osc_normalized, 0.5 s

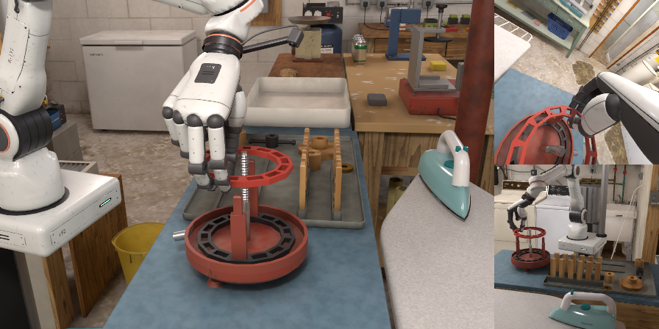R 628 -141 214, 1 3 -100, 0 -100 -3, 17, tips 21 45 177, 34 83 178, 9 83 177, -14 61 79, -31 60 72. Base. Camera 941 -816 538, -34 86 -38, 93 36 -2

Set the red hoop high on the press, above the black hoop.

[0.022, 0.020, -0.084, 0.051, -0.017, -0.014, 0.97, -0.011, -0.002, 0.001, 0.000, 0.000, 0.000, 0.000, 0.000, 0.000, 0.000, 0.000, 0.000, 0.000, 0.000, 0.000, 0.000, 0.000, 0.000]
